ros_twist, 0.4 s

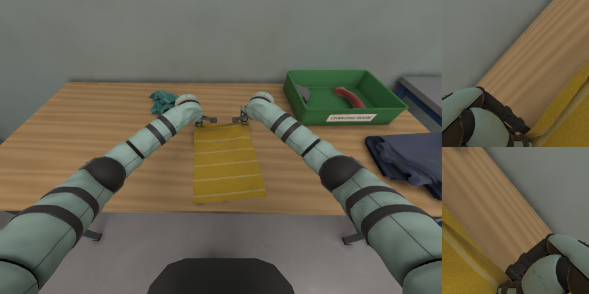R 689 -100 36, 7 1 -100, 99 11 7, 2, tips 14 30 106, 19 42 105, 4 48 106. L 678 92 37, 7 0 -100, -100 -4 -7, 0, tips 13 -30 106, 19 -42 105, 2 -41 106. Base. Head 0 43. Camera 156 0 541, 62 0 -79, 0 -100 0

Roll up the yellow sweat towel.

right_twist: {linear: {x: 0.000, y: -0.001, z: 0.149}, angular: {x: 0.04, y: -0.46, z: -0.08}}
right_gripper: {position: 0.000}
right_thumb: {thumb_x: 0.000, thumb_y: 0.000, thumb_z: 0.000}
right_index: {index_x: 0.000, index_y: 0.000, index_z: 0.000}
right_middle: {middle_x: 0.000, middle_y: 0.000, middle_z: 0.000}
left_twist: {linear: {x: 0.018, y: 0.000, z: 0.148}, angular: {x: 0.00, y: -0.46, z: -0.11}}
left_gripper: {position: 0.000}
left_thumb: {thumb_x: 0.000, thumb_y: 0.000, thumb_z: 0.000}
left_index: {index_x: 0.000, index_y: 0.000, index_z: 0.000}
left_middle: {middle_x: 0.000, middle_y: 0.000, middle_z: 0.000}
cmd_vel: {linear: {x: 0.000, y: 0.000}, angular: {z: 0.000}}
head: {pan: 0.00, tilt: 0.00}
